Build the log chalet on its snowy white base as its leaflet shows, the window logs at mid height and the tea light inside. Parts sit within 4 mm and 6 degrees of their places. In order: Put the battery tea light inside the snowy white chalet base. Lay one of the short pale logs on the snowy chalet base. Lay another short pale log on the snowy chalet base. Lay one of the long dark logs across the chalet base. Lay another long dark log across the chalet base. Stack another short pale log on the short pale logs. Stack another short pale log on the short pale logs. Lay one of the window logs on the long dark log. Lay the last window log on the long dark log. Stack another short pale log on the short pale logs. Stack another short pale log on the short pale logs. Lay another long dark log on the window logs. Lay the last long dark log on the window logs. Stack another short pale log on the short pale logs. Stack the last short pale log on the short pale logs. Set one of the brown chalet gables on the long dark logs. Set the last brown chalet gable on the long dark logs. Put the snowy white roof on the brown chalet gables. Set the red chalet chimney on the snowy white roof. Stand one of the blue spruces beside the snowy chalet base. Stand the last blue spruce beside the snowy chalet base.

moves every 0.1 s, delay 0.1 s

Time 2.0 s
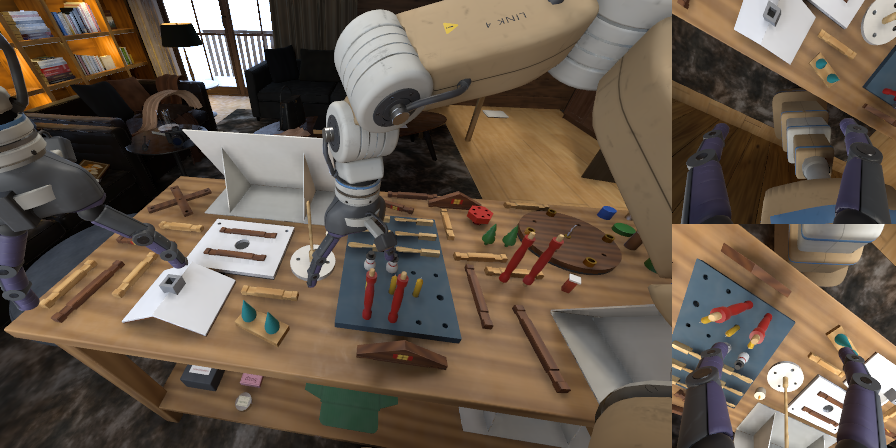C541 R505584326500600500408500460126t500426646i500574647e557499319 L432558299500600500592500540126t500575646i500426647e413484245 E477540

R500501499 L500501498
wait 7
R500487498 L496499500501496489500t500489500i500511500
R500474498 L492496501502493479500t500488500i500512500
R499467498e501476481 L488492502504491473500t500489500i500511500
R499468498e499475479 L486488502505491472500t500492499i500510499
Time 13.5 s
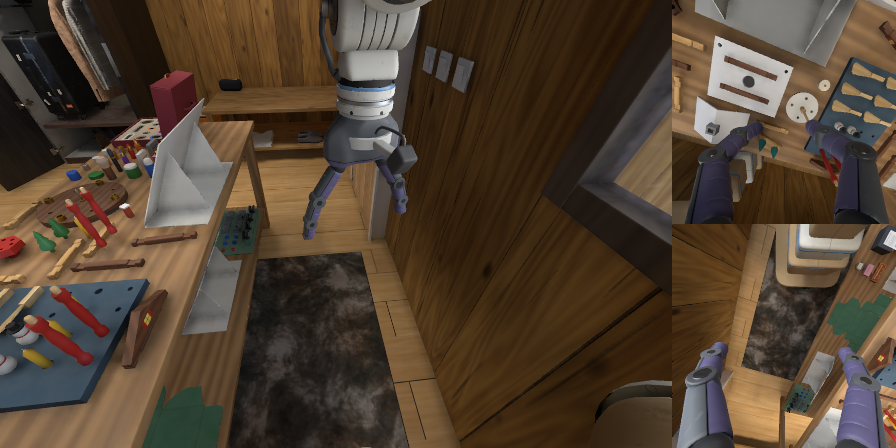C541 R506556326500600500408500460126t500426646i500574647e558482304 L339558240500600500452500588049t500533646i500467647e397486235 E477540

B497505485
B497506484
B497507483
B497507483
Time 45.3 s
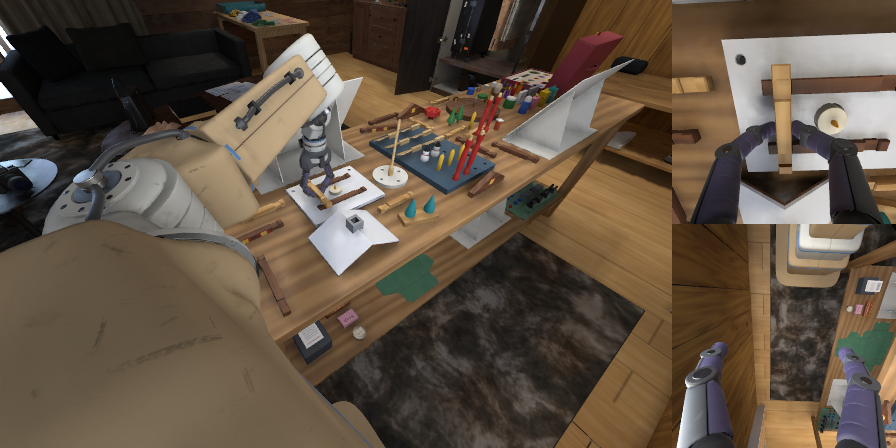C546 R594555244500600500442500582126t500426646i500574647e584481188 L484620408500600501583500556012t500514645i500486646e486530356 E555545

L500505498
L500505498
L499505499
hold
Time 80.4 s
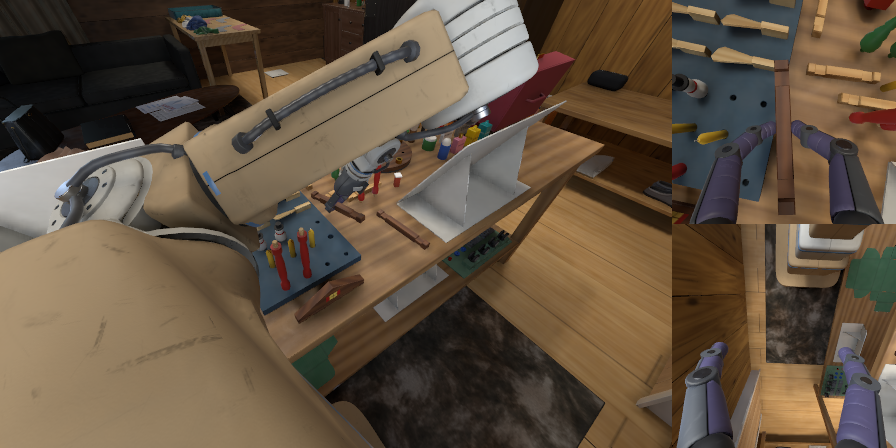C546 R594555244500600500442500582126t500426646i500574647e583481188 L498609381469590531566497575013t500515646i500485646e522512314 E555545

L457455474495470497500t500487495i500519492
L457456475496470499500t500486494i500521491
L456455474496469500500
L457456474496470502500e473468495
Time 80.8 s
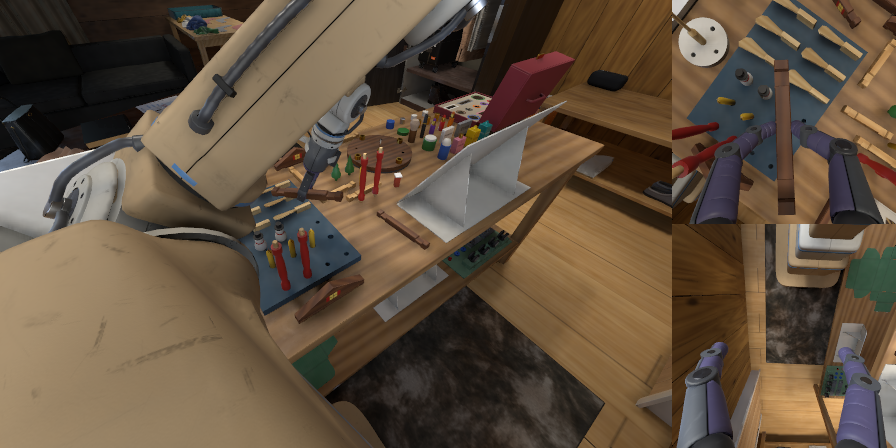C546 R594555244500600500442500582126t500426646i500574647e583481188 L479588369465593510525498597012t500514646i500486646e513495313 E555545

L455455474496469503500t500487494i500520491
L456458474497470505500
L452464472497467507500
L450474470497467508500
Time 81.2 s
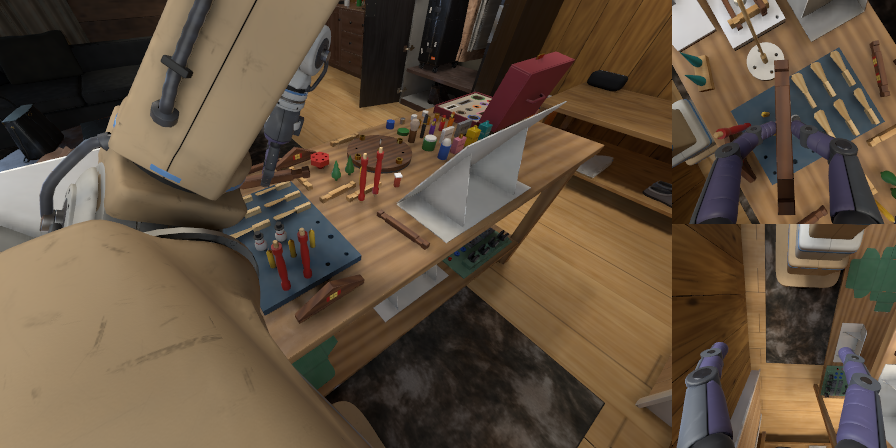C546 R594555244500600500442500582126t500426646i500574647e584481189 L461570358462592491482502598012t500514645i500486646e503483310 E555545

L447487468498471508500e489496508
L444495466498477508500e492499510
L441499464499485507500e494500510
L441499464499493504500
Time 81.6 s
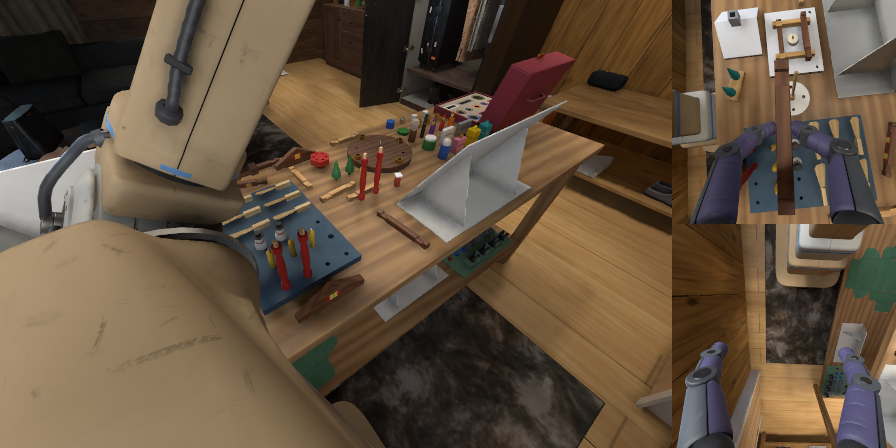C546 R594555244500600500442500582126t500426646i500574647e583481189 L439565345460588474447501585012t500514645i500486646e498481312 E555545

L442500463
L441500462e481495514
L441500463500500502500e473492514
L442501463e466491514
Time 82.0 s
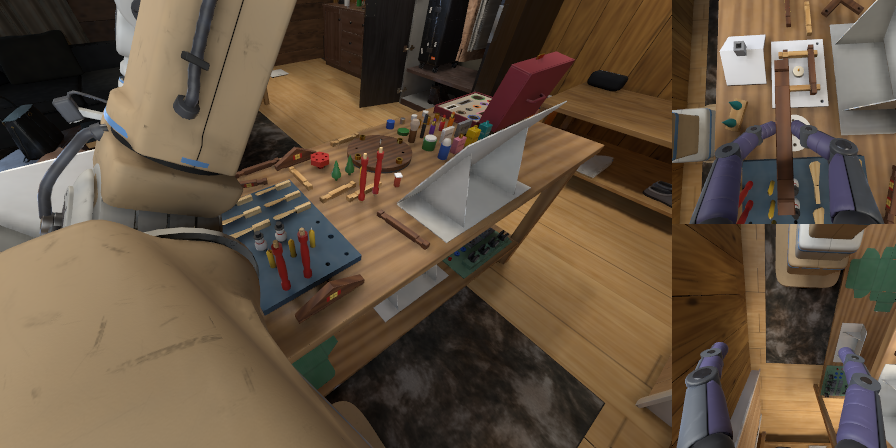C546 R594555244500600500442500582126t500426646i500574647e584481189 L416565330460587472444501583012t500514645i500486646e491479318 E555545

L444506464e460493516
L450513468
L458528473e457509530
L467543479e459523541
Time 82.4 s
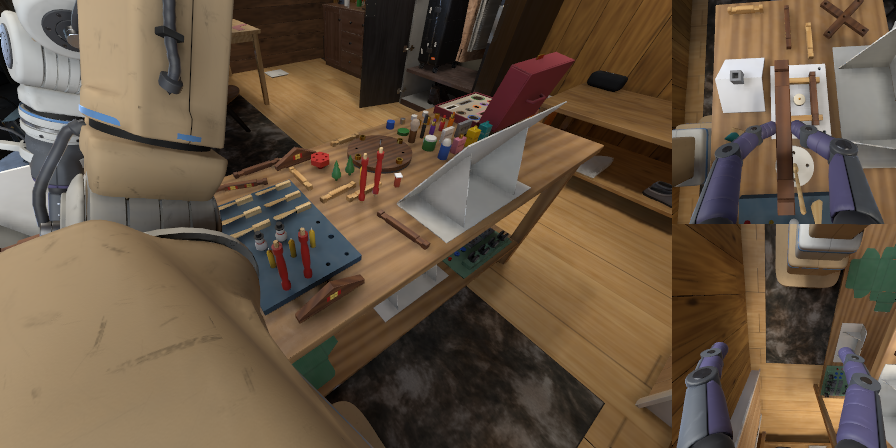C546 R594555244500600500442500582126t500426646i500574647e584481189 L395569317460587472444501583012t500514645i500486646e473476325 E555545

L473555483e455534545
L478561485e451539540
L480563486e453548537
L481563486
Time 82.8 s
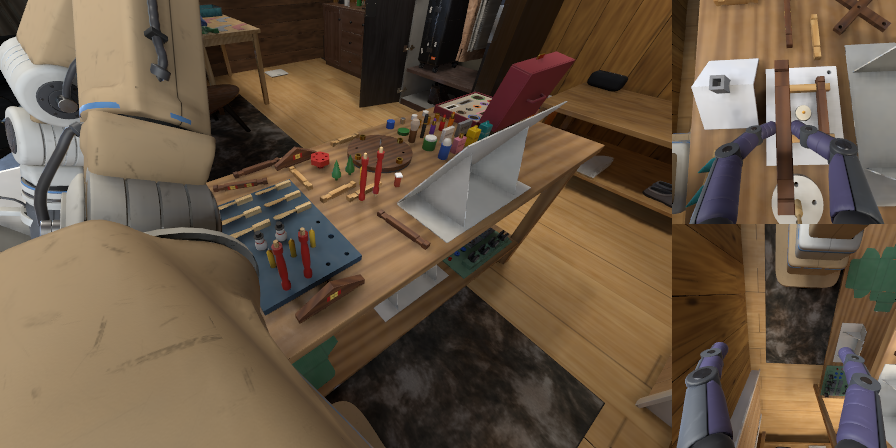C546 R595555244500600500442500582126t500426646i500574647e584481189 L386587311459587472444501583012t500514645i500486646e453488342 E555545

L483557489
L488548492
L492535494
L496521496
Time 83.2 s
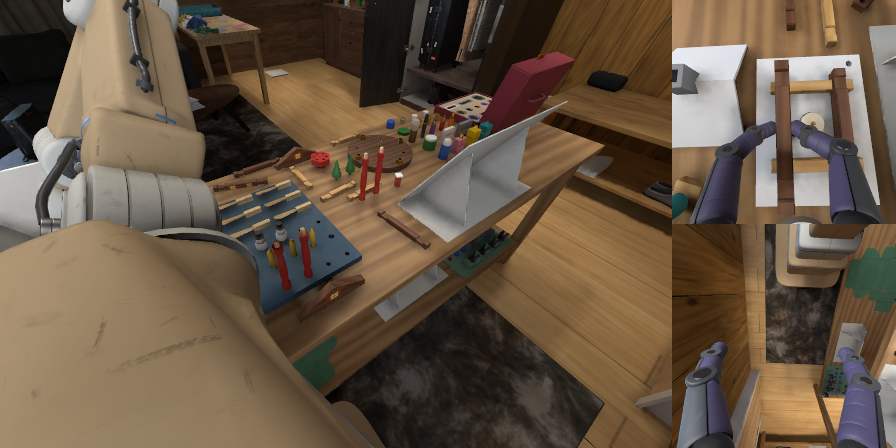C546 R595555244500600500442500582126t500426646i500574647e584481188 L380612306459587472444501583012t500514645i500486646e435508351 E555545

L499510498
Lt500491497i500514494
Lt500495499i500509497
Lt500495498
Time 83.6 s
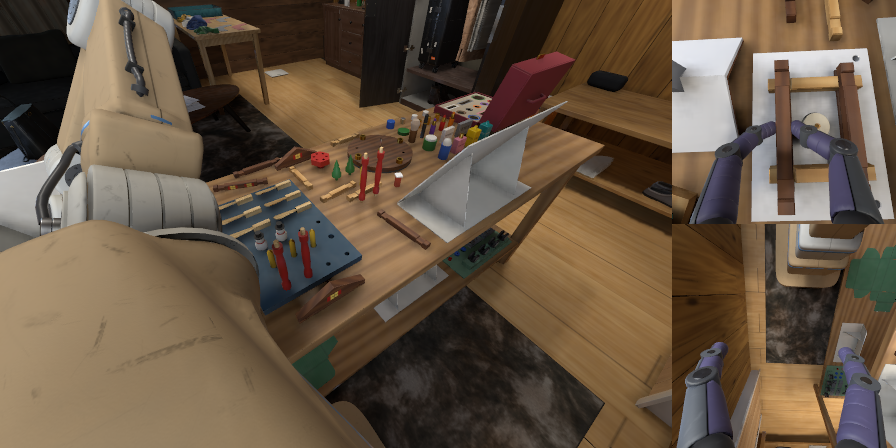C546 R595555244500600500442500582126t500426646i500574647e584481189 L379616306459587472444500583013t500515646i500485646e432513351 E555545

hold
Li500508497
hold
hold
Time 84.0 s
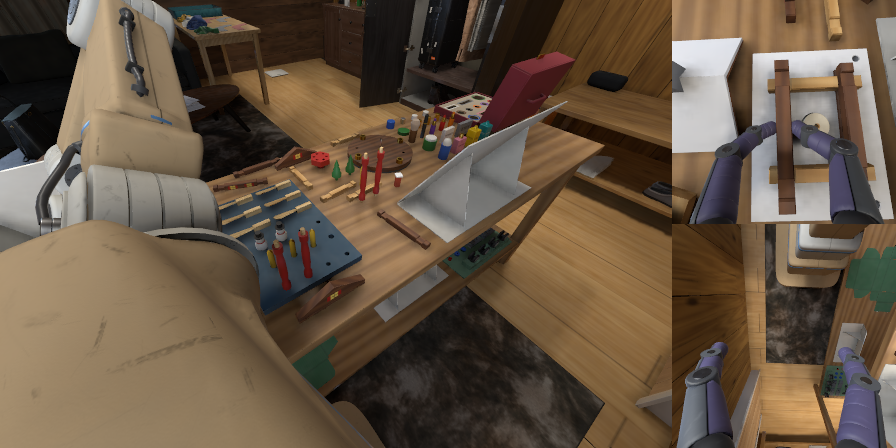C546 R595555244500600500442500582126t500426646i500574647e584481189 L379616306458587472444500583014t500515646i500485646e432513351 E555545

hold
L499501499
L498503498
L497504498
L498506498
L499506498
